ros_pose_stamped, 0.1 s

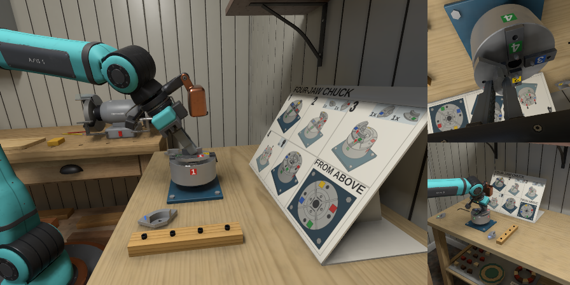R 600 -62 977, 51 15 -85, -12 99 11, 12. Camera 646 -569 1134, 2 96 -28, 100 -3 -4
pose: {position: {x: 0.6002, y: -0.0616, z: 0.9766}, orientation: {x: -0.044, y: 0.960, z: 0.067, w: 0.267}}
gripper: {position: 0.0121}

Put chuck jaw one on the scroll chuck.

pose: {position: {x: 0.6005, y: -0.0616, z: 0.9727}, orientation: {x: -0.044, y: 0.960, z: 0.067, w: 0.268}}
gripper: {position: 0.0000}
